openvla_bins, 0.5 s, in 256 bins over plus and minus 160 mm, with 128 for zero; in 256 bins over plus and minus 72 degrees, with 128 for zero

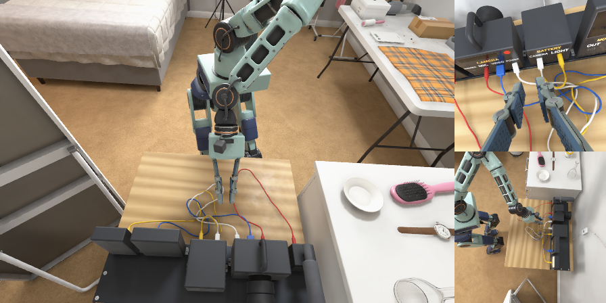R -4 129 636, 0 97 25, -100 2 -8, 21. Camera 735, 6 -61 -79

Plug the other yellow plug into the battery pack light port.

151 190 133 128 125 124 38
